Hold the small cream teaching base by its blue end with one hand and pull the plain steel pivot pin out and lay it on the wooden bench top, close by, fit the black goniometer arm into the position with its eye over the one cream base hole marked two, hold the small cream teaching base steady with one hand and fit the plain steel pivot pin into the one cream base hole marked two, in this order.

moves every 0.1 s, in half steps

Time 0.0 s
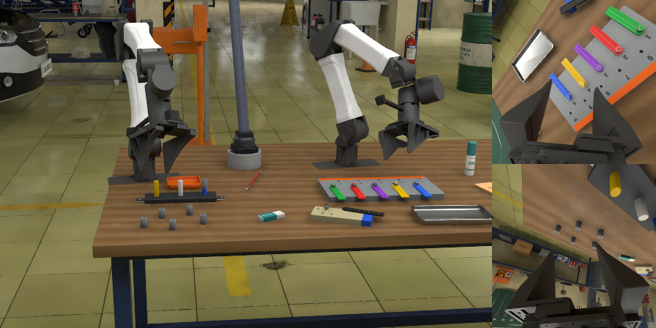C517 R449617626519583448561532572075 L600619668491580440438542566075

hold
R526486501500498497500 L497496495501510494500
R563464502500496493500 L493490487502524489500
R596446500499494491500 L490482480503536483500
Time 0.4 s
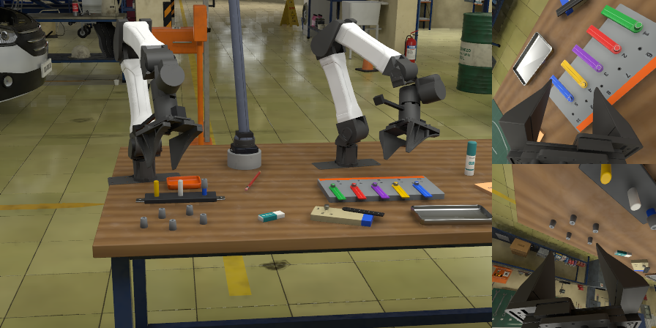C517 R456613627522583448561530574075 L599618667489581442445544571075

R611446497498494487465 L490476475502540479500
R616458498498494487500 L488474477501542477500
R620470500498494484460 L489476478501542477500
R628480500500492483479 L490480480500542480500
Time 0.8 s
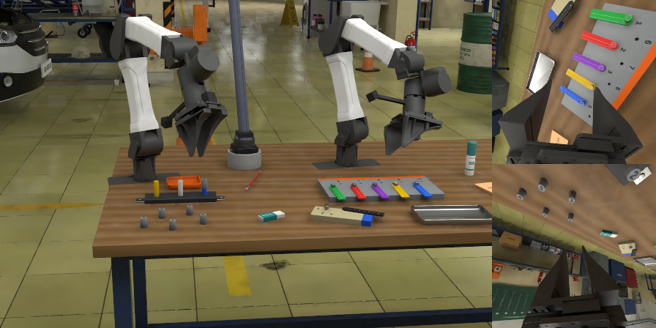C517 R477607626532579448560525576026 L597614663486582445472550582075

R629486499500492483500 L489482478500540480500
R632494499502492482500 L489484478500540480500
R634502502502490479500 L488486477499542478500
R633514503503490480500 L488488477499542481500
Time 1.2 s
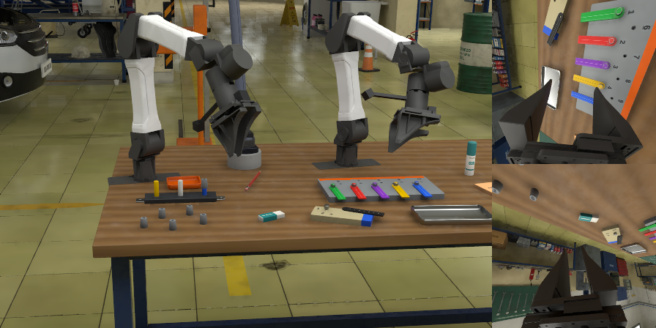C517 R501607627543576452558517580026 L595611659482584449500552585075

R633524503503490480500 L488490477499542481500
R629534501504492482500 L488492477499542481500
R625544499506492481500 L488492477499542481500
R620552500507490483500 L490494475499542481500
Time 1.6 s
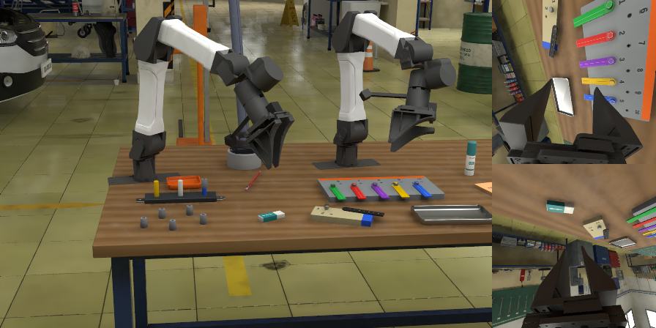C517 R523614627554572457555509583026 L592609654478585452528552581075

R616558501507490483500 L491494477499542481500
R607558502507492485500 L493496476497542482500
R592556505506492488500 L490496475497544482500
R570546504506494491500 L491496477497542482500
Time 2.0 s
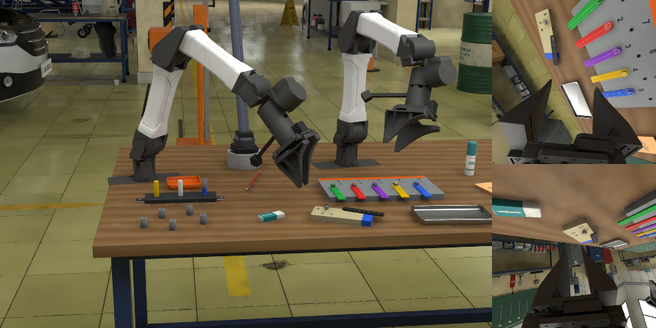C517 R540625627561570462551502586026 L591608650476587457553549569075

R551534503504496492500 L489496478497542482500
R534522503 L489498478497542482500
R521510502 L488500477497544485500
L488500477497544485500
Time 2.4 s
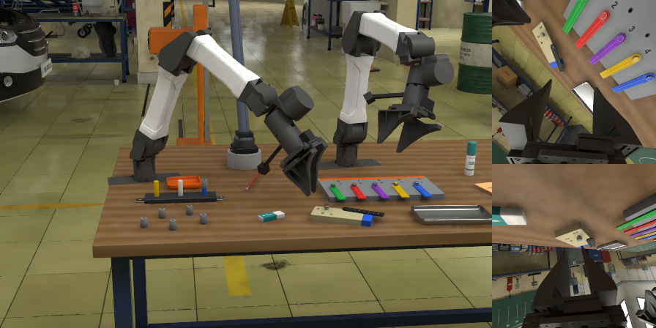C517 R543629627562569464550500586026 L589608646473588461574545550075

L488502477497544485500
L488502477496544483500
L489504478497544485500
L493506480495542486500
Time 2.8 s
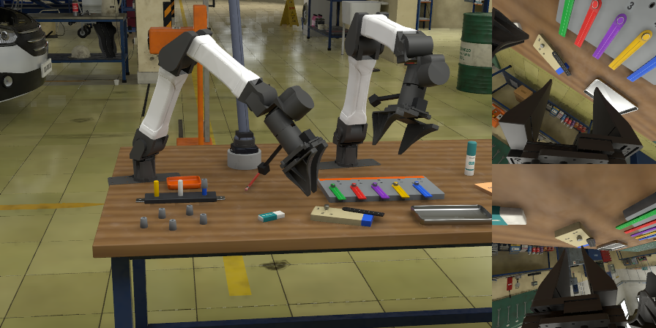C517 R543629627562569464550500586026 L587608642471589465588539527075

L496508481495544486500
L500508483495544486500
L500506483495544486500
L503506488496544488500
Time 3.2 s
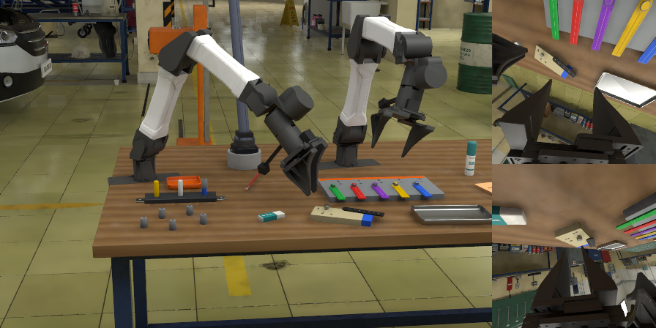C517 R543629627562569464550500587026 L587609639470590470595532500075

L509508491496544488500
L511512492496544488500
L509516491493544487500
L506518488493544487500
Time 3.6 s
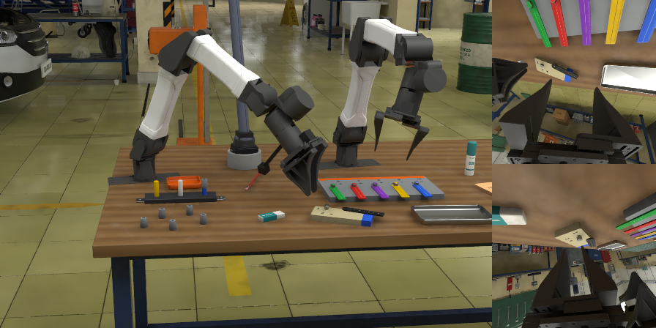C517 R543629627562569464550500587026 L588611638469592475593524473075

L507522485495544489500
L506528481495544489500
L507534478493544490500
L504540478493546490500
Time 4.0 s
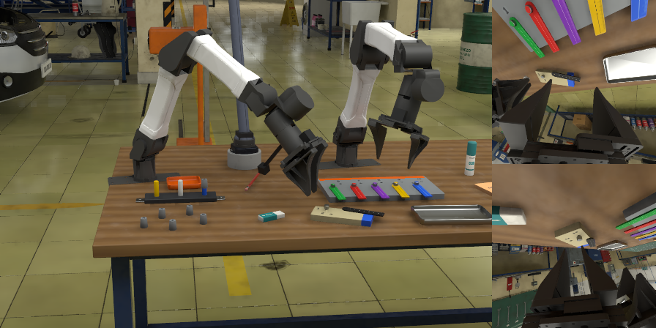C517 R543629627562569464550500587026 L590616635468592479584517448075

L501546477496544491500
L499544474495544489500
L498536470493544490500
L496528466491546491500
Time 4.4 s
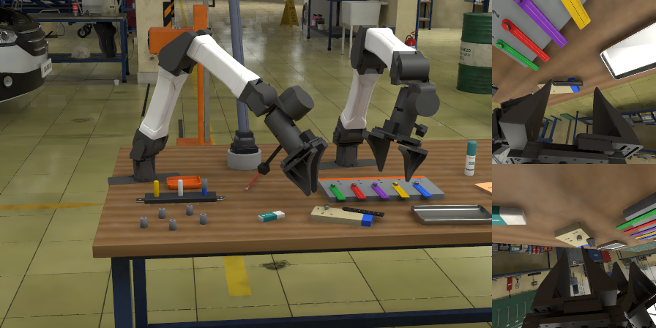C517 R543629627562569464550500587026 L589622631468594485567511426075

L488524467491546491500
L483522470493546493500
L479520471495544493500
L478518469495544493500
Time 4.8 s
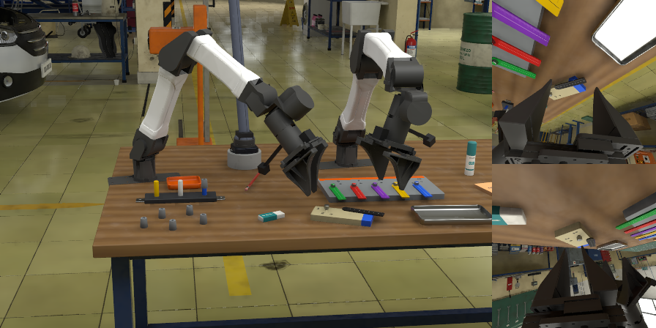C517 R543629627562569464550500587026 L587625626468594489544504410075

L475516469494546492500
L478512476495536493500
L487508485498520497500
hold
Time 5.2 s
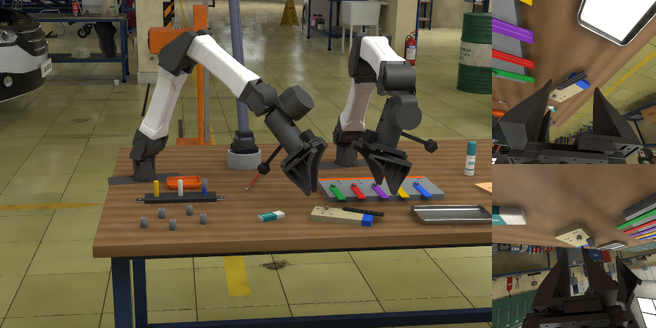C517 R543629627562569464550500587026 L584627622469595491527500404075

L499506498502504499500
hold
L493510493500512497500
L483514483498528497500
L474518474497540495500
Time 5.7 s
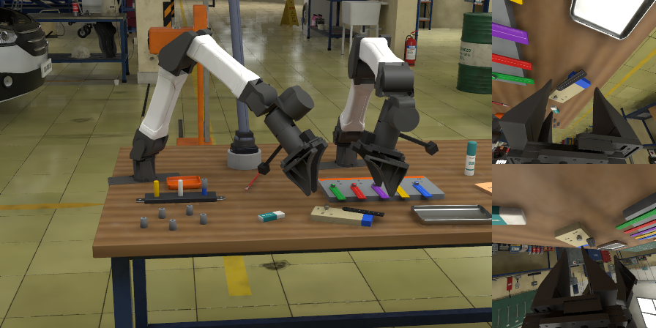C517 R543629627562569464550500587026 L582628621469595493517498402075

L470518472497546495500
L467516472495546496500
L467518472495546496500
L467518474495542496500
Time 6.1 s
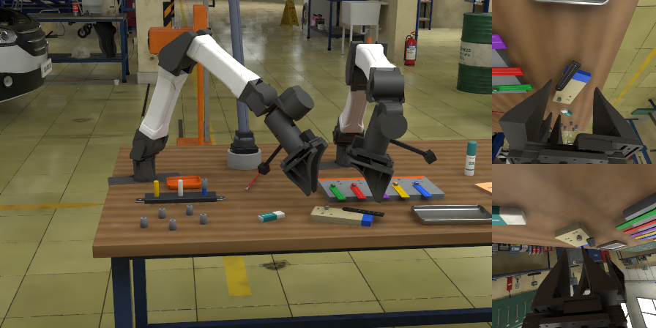C517 R543629627562569464550500587026 L576630616470595498489494401075

L469516478497538495500
L474514484498530497500
L481510487498522497500
L490510493500514497500
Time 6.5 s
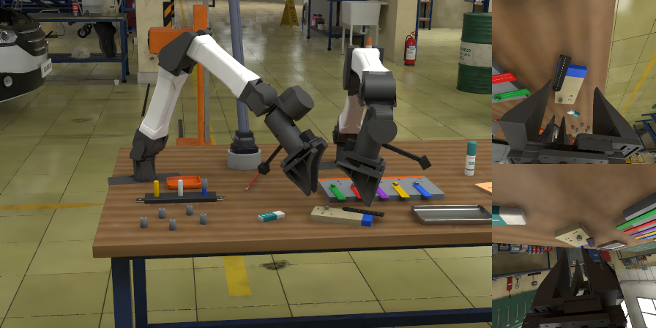C517 R543629627562569464550500587026 L572631613471596500473492404075

L494508495
L496508498502506499500
hold
hold
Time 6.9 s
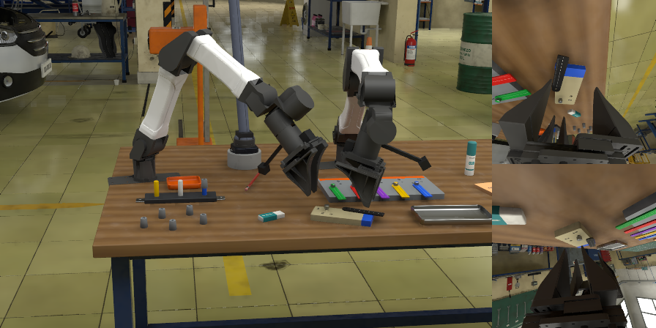C517 R543629627562569464550500587026 L572631612472596500471492405075

R520506500499496496500 L502520503505500504500
R530514501498492497500 L513540508511496512500
R540518498495490496500 L511554509513494518500
R546518496494490495500 L515554507510496517500
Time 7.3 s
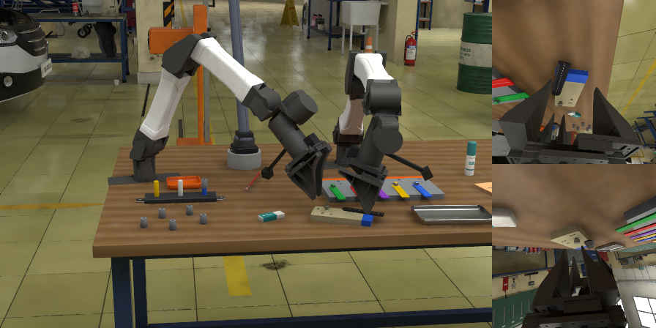C517 R547631626564568465547501588026 L574636613465594503474494404075

R544514493494492495500 L511546502508498514500
R537510493494492495500 L507540500507500510500
R527506496 L503534500
hold
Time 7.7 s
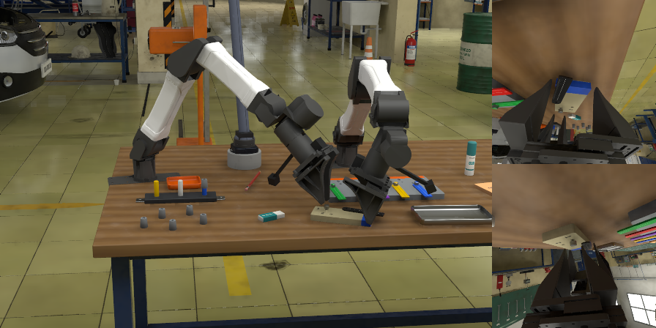C517 R551633625567566465545502589026 L575641613461592506475496403075

hold
R513500501 L502512499502500503460
L502512499502500503460
L502510499501500502460
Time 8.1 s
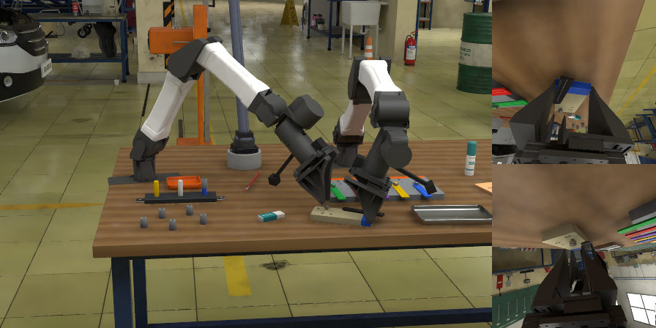C517 R552633625567566465545502589026 L575641613460592506475496403059

L500510497501500502490
L502512499501500502490
L508522501503502498490
L513540505508502494500
L521556512512502489500
L527574520514504485500
L529580523516504484500
L529580523
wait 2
R511510502
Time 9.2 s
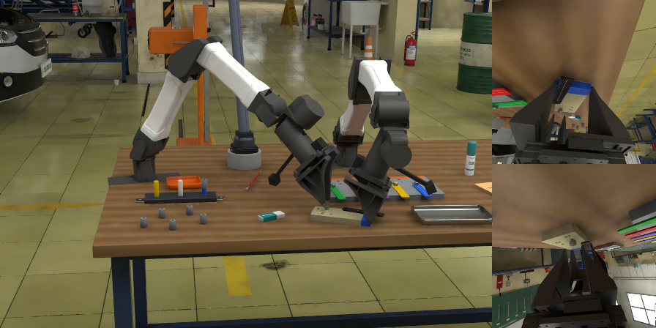C517 R552633625567566465545502589026 L575642613461592507475496403059

R511520502500496500500 L529580523517504483500
R510524503
R505524504501496502500
R505522504502498503500
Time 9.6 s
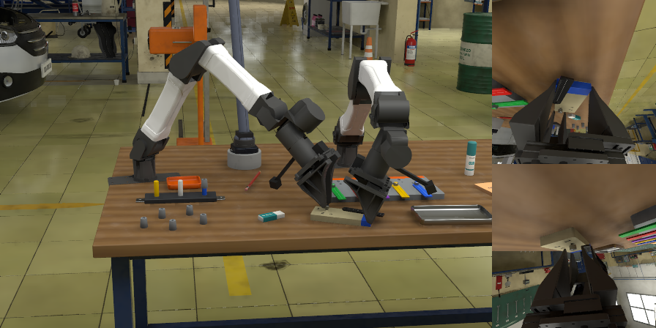C517 R552635625567566465545502589026 L575642613461592507475496403059

R503524505 L529580523
hold
R503514505
R503514505500498503474
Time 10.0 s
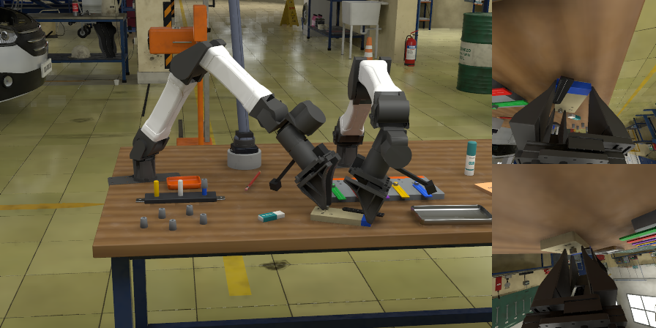C517 R552636625566566465545502589026 L575642613461592507475496403059

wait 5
R511496502498498497500
R519476496496498491500
R526448484491498484500
R529424472487498478500
R537420473485488476500
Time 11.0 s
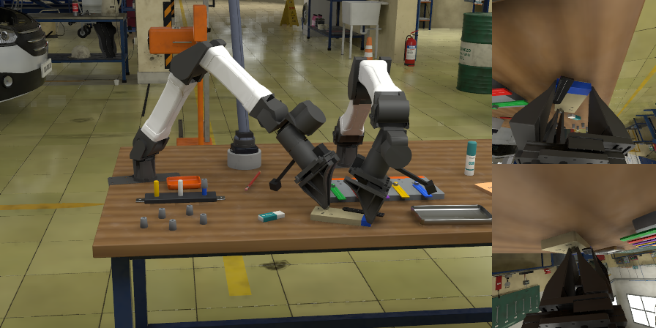C517 R552636624566566465545503589011 L575642613461592507475496403059

R545418473483476476500
R549408472481468474500
R552398470479466471500
R554402469481476470500
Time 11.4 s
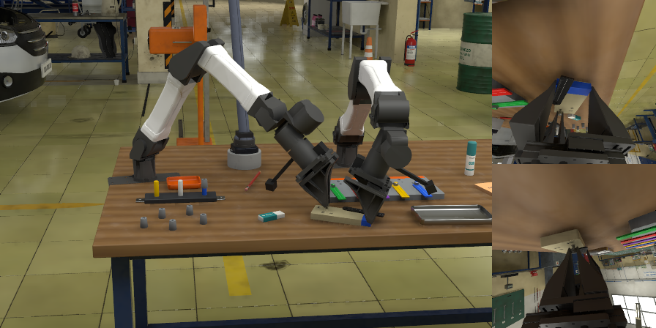C517 R552634624571566475530503595011 L575642613461592507474496403059

R552408470481488470500
hold
hold
R554416479482504468500
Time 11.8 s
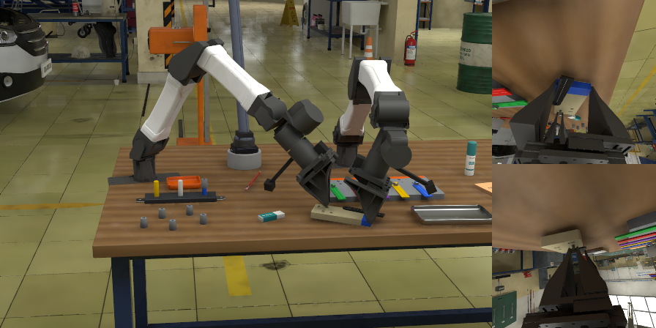C517 R552634624572566478526504597011 L575642613462592507474496403059

R557416487482510468500
R553404482483518466500
R552390480482520461500
R551386478484522460500
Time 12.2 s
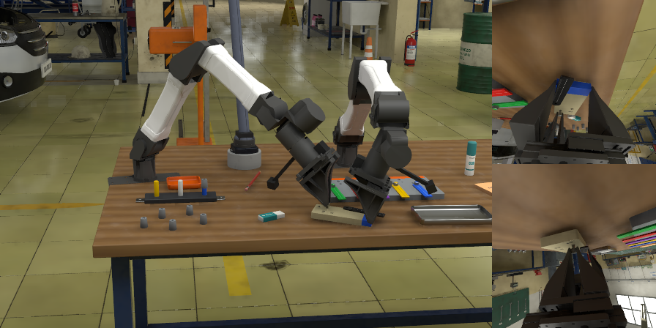C517 R553634624569566470537503593011 L575642613462592507474496403059

R551384478482520461500
R552384480482514461500
hold
hold
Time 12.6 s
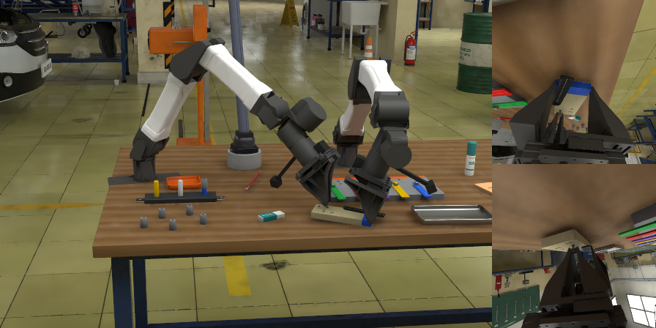C517 R553634624566566464545503589011 L575642613462592507474496403059

R549398472480492465500
R547406466480482465500
R553398467477474465500
R560386467476472463500
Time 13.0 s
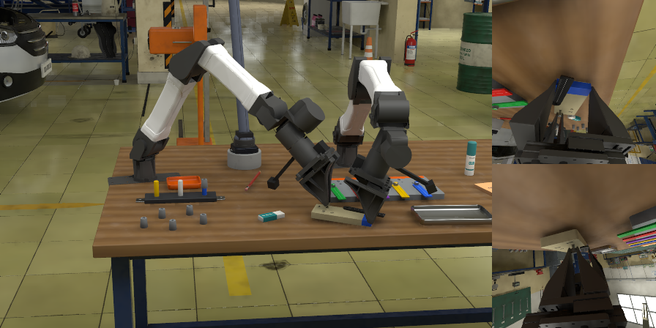C517 R552634624570565471535503593011 L575642613462592507474496403059

R562380466475474461500
R562378466475478461500
R561384469
R558394471479492464500
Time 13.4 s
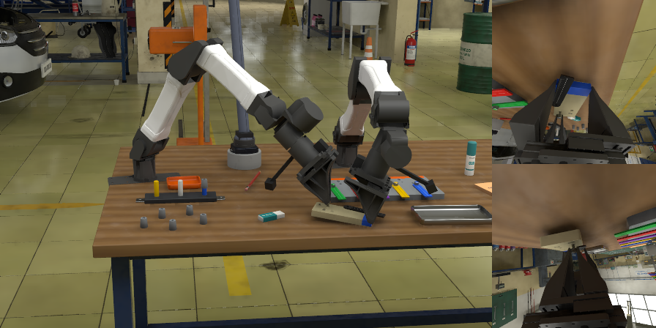C517 R553633624573565477526504596011 L575642613462592507474496403059

R550410474482496468500
R545424477486496473500
R543428477
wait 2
R553420482485504472500
R560406484483512466500
R563376477481520457500
R566346472477522447500
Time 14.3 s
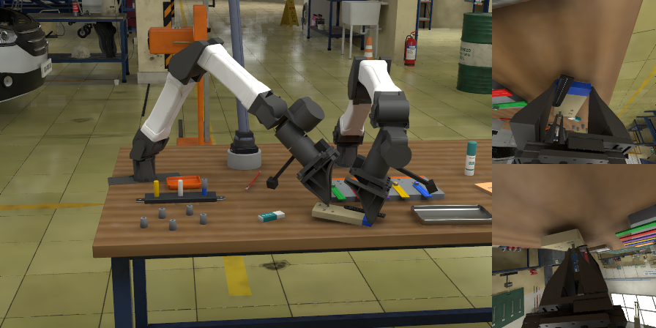C517 R554632624571565472533504594011 L576642613463593507474497403059

R570334470475522444500
R571332469474518443500
R570342470474512447500
R565356471477504450500
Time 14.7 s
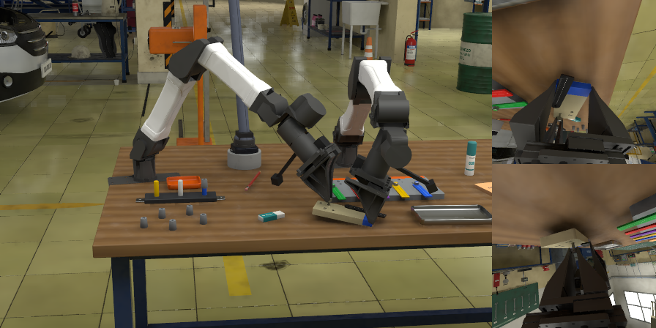C517 R554631624568563464544504590011 L576642613463593507474497403059

R553386477481500460500
R544414483485500469500
R541420485486500470500
R540420484
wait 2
R521468488494500485500 L519574523517504486500
R503508490500500497500 L518568522514506482500
R500520497503500500500 L521568522513504481500
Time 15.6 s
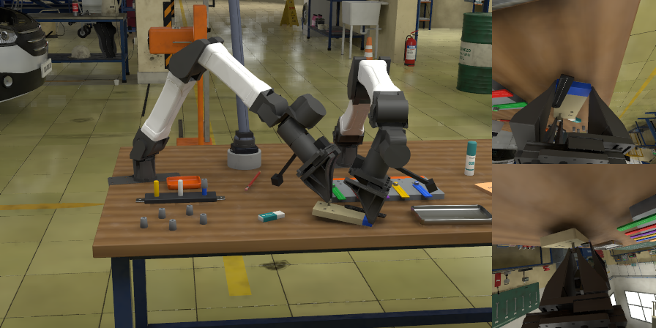C517 R553632624568564464545503589011 L575642613465593507473497404059

R499524498 L520566525515500480500
R496528498501502502500 L520566525515500480500
R494530499502500503500 L519566526516500481500
R494530499
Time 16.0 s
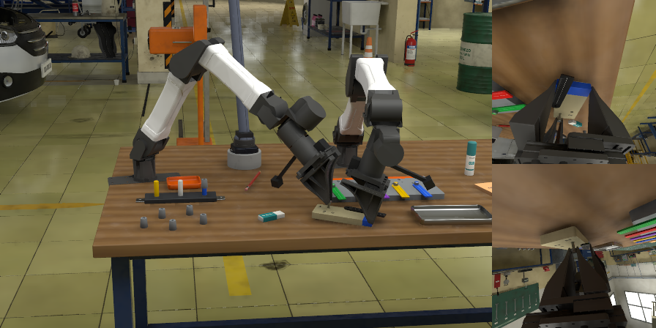C517 R553634624568564464544503590011 L575642613471595506472497404059

R494528502 L516564526517498486500
R493524500502500503500 L516564526
hold
hold
R503504493500492500500
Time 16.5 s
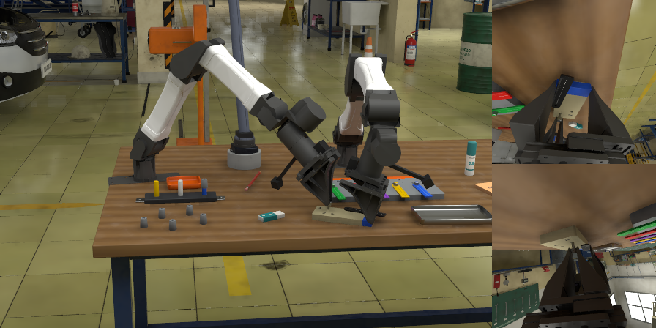C517 R553634625568564465544503590011 L575642613473596505472497404059

R509482489499484498500
R515456490495480496500
R516434491493482493500
R514432492493484493500
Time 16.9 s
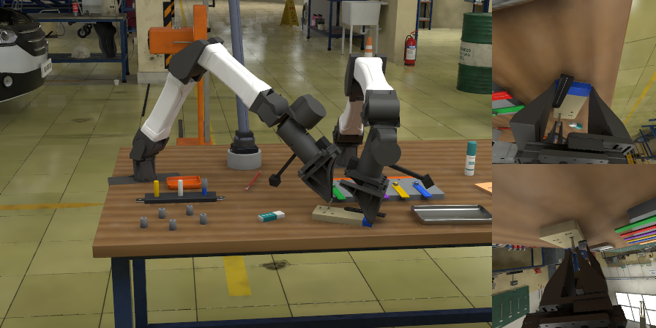C517 R554631624571564471535504594011 L576642613473596505472497404059

R507438495497488495500
R502450496497492495500
hold
hold
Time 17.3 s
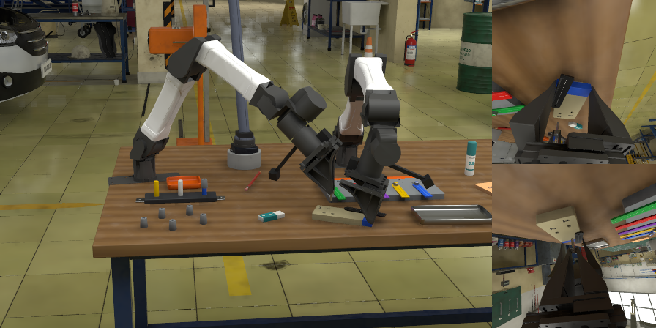C517 R554626624573564475530504595011 L576642613473596505472497404059

hold
R500470503487492507500
R497470510476484517500
R491468509469480522500
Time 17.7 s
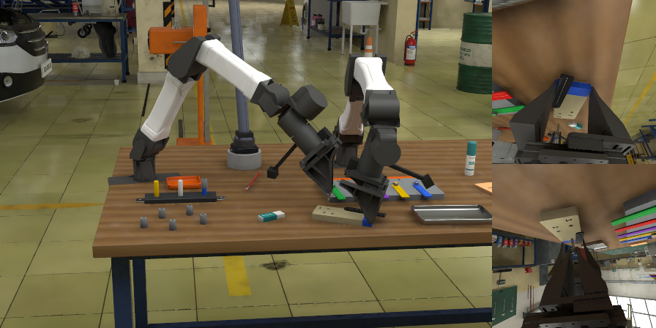C517 R554626625570567474525511596011 L576642613473596505472497404059

R491472511467478523500 L515558524516498491500
R489488513473478527500 L507526513508498494500
R488500511474478529500 L498494501500500497500
R489502508474476529500 L500488497499500498500
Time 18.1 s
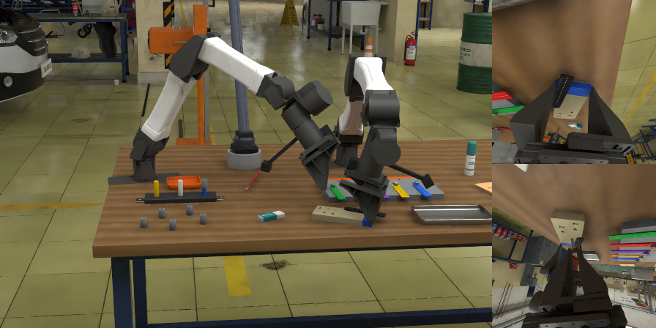C517 R551626627560574471509530595011 L575641613472596505471497404059

R487504507474476529500
R486504508475476530500
R485506510478476531500
R487506512479474532500
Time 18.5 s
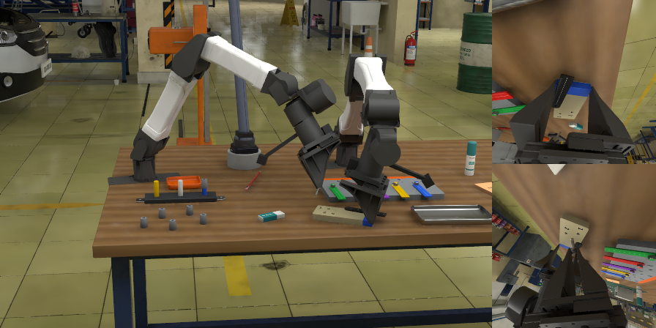C517 R548625628552579467489544589011 L575641613473596506471498404059

R488506511479474532500
R489506508478474531500
R487508509478474531500
R484514509479472532500
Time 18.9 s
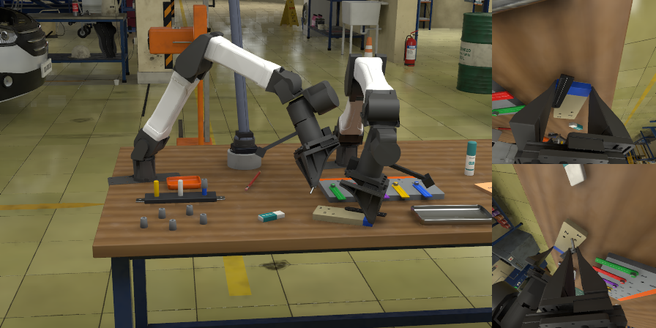C517 R545626630542583464466551579011 L575641613473596506471498404059

R479520512480472534500
R477524512483472534500
R475524513484472536500
R477522512482472537500 L498490494
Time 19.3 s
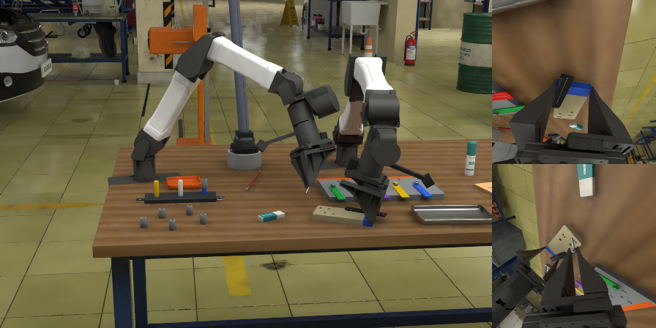C517 R542627631533586460444552565011 L575641613473596506471498404059

R478520511481472536500
R480522510483470534500
R479524508484470536500
R478522511484472536500
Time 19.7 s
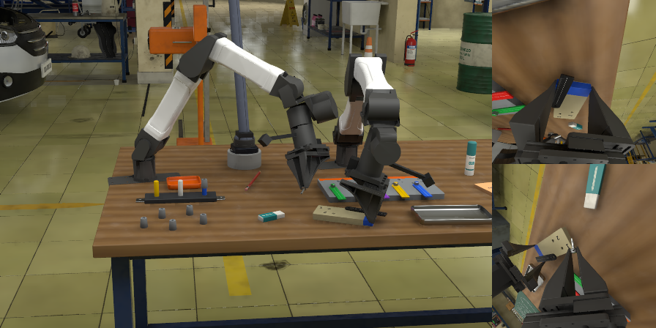C517 R539629633524586456425545548011 L575641613473596505471497404059

R478520511484472536500
R479522512484470536500
R478522511485470538500
R478522511486470535500
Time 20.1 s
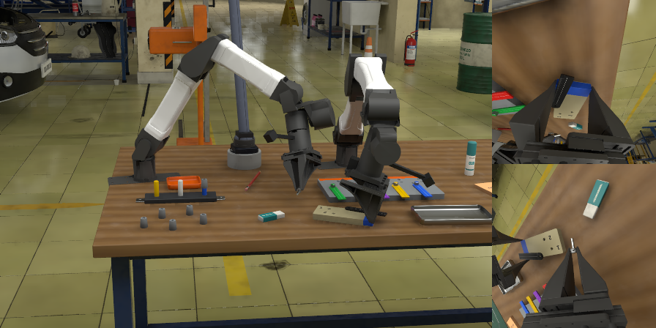C517 R537631634515586451410533529011 L575641613473596505471497404059

R480520510486472535500
R480522510486472535500
R486518508487472534500
R487518507488474531500
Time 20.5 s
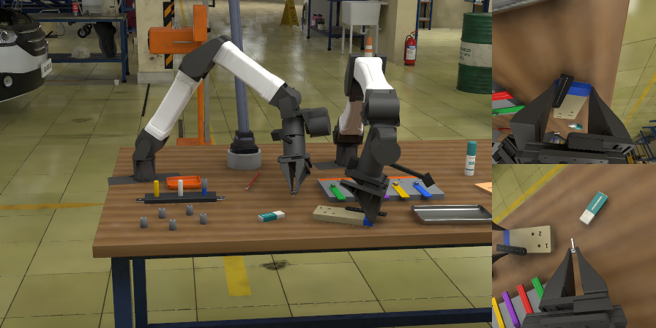C517 R534633636507584446402515510011 L575641613473596505471497404059

R490518507489478525500
R490518507491482521500
R493514505493486515500
R497510502495492511500
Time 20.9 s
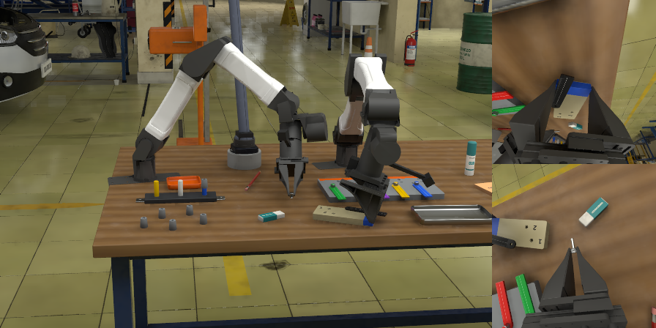C517 R532635636504582442400504499011 L575641613473596505471497404059

hold
hold
R504520499505498504500
R510534497511500505500
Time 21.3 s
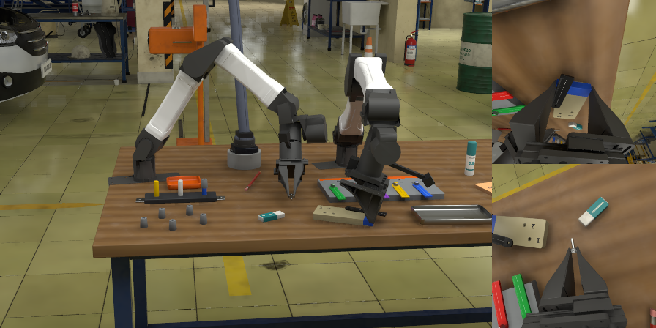C517 R532637636503582443400502498011 L575641613473596505471497404059

R514542500513500505500
R513540498512500503500
R502536499510502503500
R494532502506502505500
